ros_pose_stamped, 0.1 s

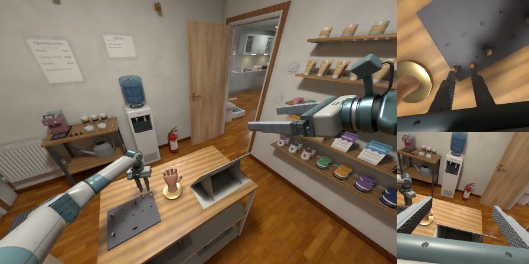R 524 -184 670, 76 50 -41, 59 -80 12, 128. L 657 377 94, -6 -5 -100, -21 98 -3, 32. Base. Camera 146 5 841, 85 5 -52, 6 -100 0
right_pose: {position: {x: 0.5244, y: -0.1844, z: 0.6700}, orientation: {x: -0.787, y: -0.294, z: -0.529, w: 0.121}}
right_gripper: {position: 0.1280}
left_pose: {position: {x: 0.6572, y: 0.3765, z: 0.0942}, orientation: {x: 0.103, y: -0.994, z: 0.020, w: 0.035}}
left_gripper: {position: 0.0318}
base: {forward: 0.0000, left: 0.0000, turn_left: 0.000}

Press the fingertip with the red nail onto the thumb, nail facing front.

right_pose: {position: {x: 0.5247, y: -0.1845, z: 0.6697}, orientation: {x: -0.787, y: -0.294, z: -0.529, w: 0.121}}
left_pose: {position: {x: 0.6503, y: 0.3965, z: 0.0702}, orientation: {x: 0.001, y: -1.000, z: 0.013, w: 0.002}}
base: {forward: -0.0001, left: 0.0000, turn_left: 0.000}
